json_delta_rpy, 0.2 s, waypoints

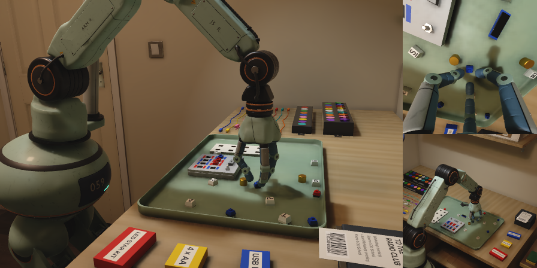R 523 -26 35, 0 -1 -100, 100 -10 0, 25, tips 0 -20 147, 18 10 147, -17 10 147. Base. Camera 644 -768 352, -32 91 -27, 95 32 -4

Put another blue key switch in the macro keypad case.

{"arm": {"position": {"x": -0.1, "y": 1.3, "z": -10.2}, "rotation": {"roll": 0.0, "pitch": 0.0, "yaw": 3.2}, "grip": 0.18, "thumb": {"thumb_x": 0.0, "thumb_y": -0.6, "thumb_z": 0.0}, "index": {"index_x": 1.3, "index_y": 0.6, "index_z": 0.0}, "middle": {"middle_x": -0.7, "middle_y": 0.0, "middle_z": 0.0}}, "base": {"forward": -0.1, "left": 0.2, "turn_left": 0.0}}
